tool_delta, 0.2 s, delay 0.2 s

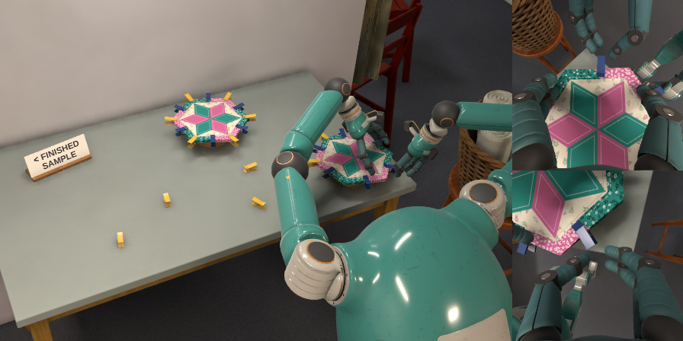R 483 1311 1478, -28 96 10, 79 16 60, 21, tips 0 -20 146, 12 18 146, -12 18 146. L 407 1287 1516, 57 80 -19, -36 4 -93, 115, tips 0 67 146, 12 -66 147, -12 -66 147. Base. Camera 2182, 3 67 74, 100 -5 0

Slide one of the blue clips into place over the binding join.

R515491504500500501501t500500500i500500500m500501500 L499499504500500500501t500500500i500500500m500500500 B500500500
